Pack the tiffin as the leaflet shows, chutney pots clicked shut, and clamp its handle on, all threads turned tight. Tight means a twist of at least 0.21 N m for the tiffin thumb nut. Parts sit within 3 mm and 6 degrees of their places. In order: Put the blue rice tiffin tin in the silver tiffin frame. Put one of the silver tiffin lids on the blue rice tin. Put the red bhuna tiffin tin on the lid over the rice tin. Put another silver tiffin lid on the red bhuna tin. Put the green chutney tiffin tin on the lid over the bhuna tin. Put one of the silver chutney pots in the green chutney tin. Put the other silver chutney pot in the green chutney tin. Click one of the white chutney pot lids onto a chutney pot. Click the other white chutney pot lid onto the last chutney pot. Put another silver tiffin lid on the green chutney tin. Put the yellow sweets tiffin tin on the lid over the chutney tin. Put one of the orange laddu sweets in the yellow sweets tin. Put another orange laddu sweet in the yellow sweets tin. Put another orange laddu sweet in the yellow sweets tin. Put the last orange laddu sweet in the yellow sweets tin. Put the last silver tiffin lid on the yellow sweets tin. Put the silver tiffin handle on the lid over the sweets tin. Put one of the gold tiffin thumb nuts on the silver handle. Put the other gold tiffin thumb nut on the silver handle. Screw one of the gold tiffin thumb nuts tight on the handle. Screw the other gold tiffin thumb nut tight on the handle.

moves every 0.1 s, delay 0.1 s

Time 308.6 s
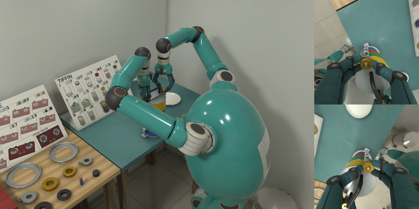C534 R513708596501600500596499474016t500485644i512519646m488517646e557661653 L489710571501600500465501594018t500518645i512482647m488484647e466664500

L500500500500497500500i500529486
hold
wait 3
L500501500t500482493i500515495m500514495
Lt500499500i500501500m500501500
Lt500502500i500498500m500499500
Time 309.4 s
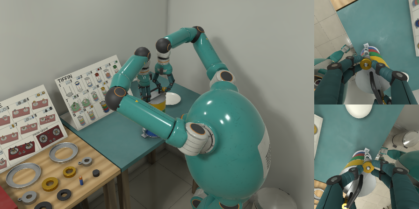C534 R513708596501600500596499474016t500485644i512519646m488517646e557661654 L489710571501600499464501593019t500518646i512482647m488483647e466664501

L500502501500499500500t500503500i500497500m500498500
Lt500503500i500496500m500497500
L499501500500499500500t500504500i500495500m500495500
L499501500500497500500t500502500m500495499
L500500500500494500500m500497499
L500499500500490500500i500500499m500500499
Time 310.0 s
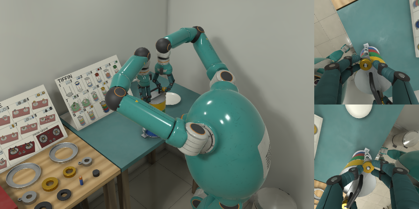C534 R513708596501600500596499474016t500485644i512519646m488517646e557661654 L489711571501600499462501592029t500523646i512477647m488478647e466664501

L500499500500487500500
L500500500500485500500i500501500
L500500500500484500500
L500500500500485500500
L500500500500486500500
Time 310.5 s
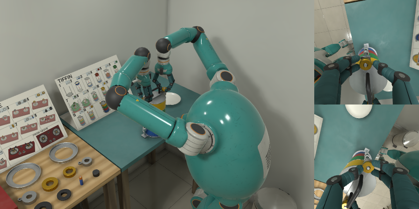C534 R513708596501600500596499474016t500485644i512519646m488517646e557661654 L489711571501600499440501580029t500523646i512477647m488477646e467662500

L500500500500491500500
hold
hold
L500500499t500495500i500505500m500503501
Lt500494500i500511500m500511501
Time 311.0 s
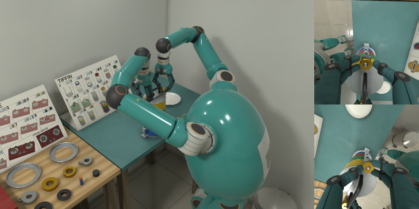C534 R513708596501600500596499474016t500485644i512519646m488517646e557661653 L489711571501600499430501571029t500523646i512477647m488477646e467661500

Lt500494500i500507500m500511500
Lt500499499i500502499m500506499
Lt500486495i500509496m500509496
L499500500500503500500t500474488i500518492m500518492
L499500500500512500500t500472487i500520492m500520491
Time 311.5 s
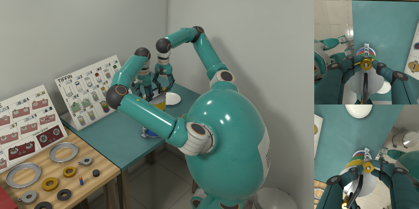C534 R513708596501600500596499474016t500485644i512519646m488517646e557661654 L489711570501600499430501572019t500519646i512483646m488483647e467661500

L500500500500522500500t500476488i500517493m500519492
L500500500500527500500t500474486i500519492m500521490
L500500500500527500500t500470484i500522490m500523489
L500500500501520500500t500468481i500526488m500525487
Ri500474488m500477490 L500500500500498500500m500524488
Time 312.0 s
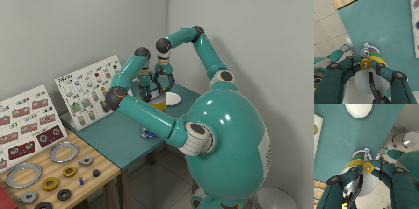C534 R513708596501600500596499474016t500485644i512519646m488517646e557661653 L489711571502600499465502593018t500518645i512481647m488484647e466664501

Li500529487m500523489
L499500499t500469482
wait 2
L498501498t500473486i500524490m500520491
L497502498t500488495i500511497m500509497
Lt500501500i500499500m500499500
L497502498501498500500t500502500i500498500m500498500
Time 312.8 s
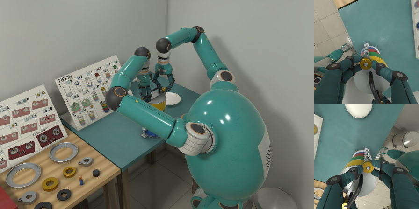C534 R513708596501600500596499473016t500485644i512519646m488517646e557661653 L489711571502600498460502592018t500518645i512482647m488484647e466664501

Lt500502500i500496500m500497500
L498502499500498500500t500502499i500495500m500497499
L499501499500497500500
L500500500500495500500i500499500
L500500500500491500500t500501500
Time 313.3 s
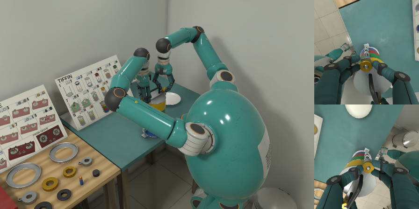C534 R513708596501600500596499474016t500485644i512519646m488517646e557661653 L489711570502600499456502590027t500522645i512477646m488479646e466665500

L500500500500487500500
L500500500500486500500
L501499500500486500500
L501499500500487500500
L500500500500487500500m500499500
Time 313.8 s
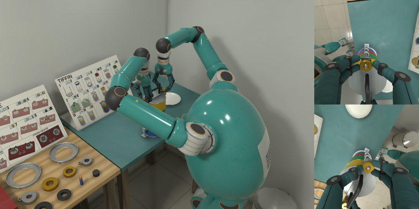C534 R513708596501600500596499474016t500485644i512519646m488517646e557661654 L489711570502600499436502577027t500522645i512478646m488479646e466663500

L499501500500492500500
Lt500501501m500499501
L500500500
hold
Lt500496500i500504500m500504500
Lt500489500i500511500m500511500
L501500501t500492497i500506498m500507498
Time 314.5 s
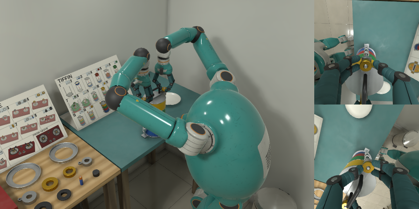C534 R513708596501600500596499474016t500485644i512519646m488517646e557661654 L489711570502600499429502570027t500523646i512478646m488478647e467662499

Lt500483492i500512495m500514494
Lt500474486i500518492m500521490
L500499500i500517493
L500499500500502500500t500480490i500513495m500517493
L500499500500512500500
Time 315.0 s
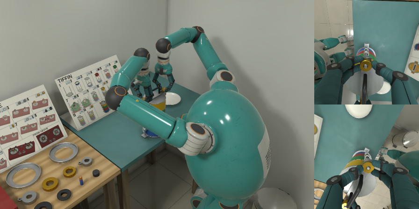C534 R513708596501600500596499474016t500485644i512519646m488517646e557661654 L489711570502600499429502570017t500518644i512484645m488482646e467663500

L500499500500522500500
L500500500500527500500t500478490i500513495m500518493
L500500499500527500500t500476488i500518493m500520492
L500500499500520500500t500473485i500522490m500522490
L500500500500499500500t500471484i500524489m500522490
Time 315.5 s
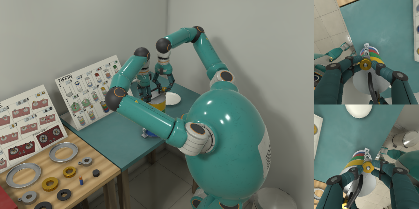C534 R513708596501600500596499474016t500485644i512519646m488517646e557661653 L489711571502600499459502591018t500518644i512481646m488483646e466665501

Li500525489
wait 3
L499501499t500474486i500522490m500520491
L498502498t500488495i500510497m500509497
Lt500501500i500499500m500499500
Lt500501500i500498500m500498500
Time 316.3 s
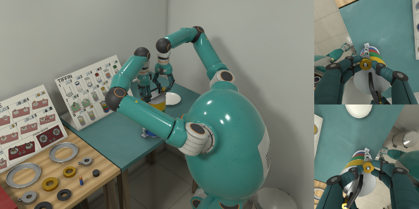C534 R513708596501600500596499474016t500485644i512519646m488517646e557661653 L489711571502600498458502591018t500518644i512482646m488483646e466665501

L498502498500499500500t500502500i500496500m500498500
hold
L499501500500498500500i500499501
L500500501500495500500i500501500
L500500500500491500500i500501500
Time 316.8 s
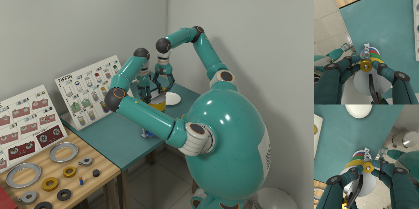C534 R513708596501600500596499474016t500485644i512519646m488517646e557661654 L489711570502600498456503590025t500521645i512478646m488480647e466665501

L500500500500489500500m500501499
L500500500500488500500
L500500500500487500500
L500500500500487500500
L500500500500488500500
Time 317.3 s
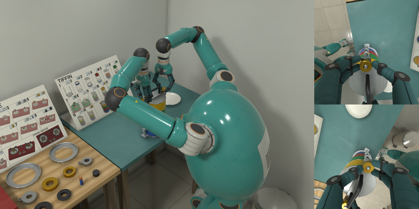C534 R513708596501600500596499474016t500485644i512519646m488517646e557661654 L489711570502600498439503579024t500521645i512479646m488480646e466664500

L500500500500493500500
hold
Lm500502500
hold
Lt500498501i500502501m500499501
L500500501t500494501i500506501
L501500501t500492498i500506499m500507498
